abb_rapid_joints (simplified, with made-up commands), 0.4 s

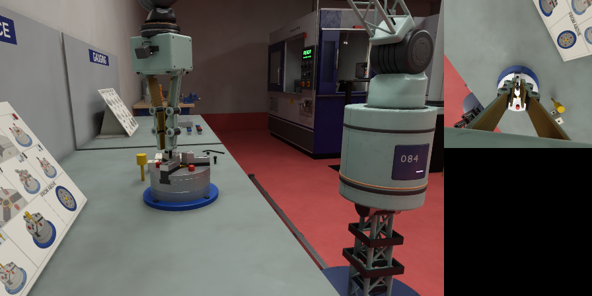R joints 75 43 97 0 40 -37, 243 -780 166, 0 0 -100, -62 -79 0, 12. Torso joints 219. Camera 977 -755 307, -96 15 -22, 15 99 -1
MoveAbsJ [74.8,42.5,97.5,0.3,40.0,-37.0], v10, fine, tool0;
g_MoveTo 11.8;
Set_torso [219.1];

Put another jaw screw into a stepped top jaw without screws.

MoveAbsJ [74.8,42.9,97.6,0.2,39.6,-36.9], v10, fine, tool0;
g_MoveTo 0.0;
